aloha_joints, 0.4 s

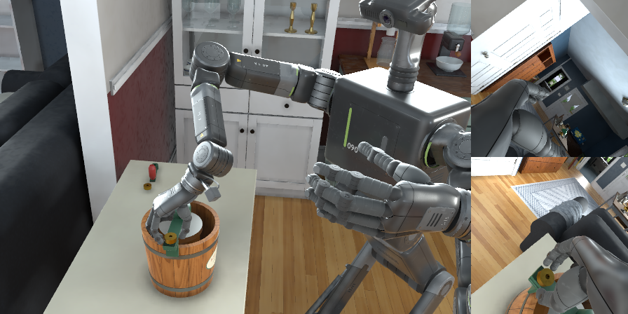R joints 106 32 -122 103 58 -68 103, 530 -161 240, 0 0 -100, 94 -35 0, 37, tips 15 21 124, 23 73 126, 6 73 125, -10 40 66, -22 39 59. L joints 52 38 13 101 84 -64 72, 504 303 679, 25 -96 16, -96 -27 -11, 96, tips 15 12 123, 21 -106 124, 4 -106 125, -13 -107 122, -28 -104 102. Torso joints 336. Base. Camera 898 631 964, -49 -71 -50, -83 55 4
[0.909, 0.658, 0.225, 1.756, 1.464, -1.119, 1.260, 1.00, 0.015, 0.012, 0.123, 0.021, -0.106, 0.124, 0.004, -0.106, 0.125, -0.013, -0.107, 0.122, -0.028, -0.104, 0.102, 1.857, 0.554, -2.127, 1.799, 1.014, -1.179, 1.806, 0.39, 0.015, 0.021, 0.124, 0.023, 0.073, 0.126, 0.006, 0.073, 0.125, -0.010, 0.040, 0.066, -0.022, 0.039, 0.059, 0.336, 0.000, 0.000, 0.000]

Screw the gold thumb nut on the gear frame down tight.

[0.908, 0.658, 0.225, 1.756, 1.464, -1.118, 1.261, 1.00, 0.015, 0.012, 0.123, 0.021, -0.106, 0.124, 0.004, -0.106, 0.125, -0.013, -0.107, 0.122, -0.028, -0.104, 0.102, 1.856, 0.551, -2.125, 1.798, 1.017, -1.186, 1.814, 0.17, 0.015, 0.031, 0.124, 0.023, 0.060, 0.126, 0.006, 0.061, 0.125, -0.010, 0.040, 0.066, -0.021, 0.039, 0.059, 0.336, 0.000, 0.000, 0.000]
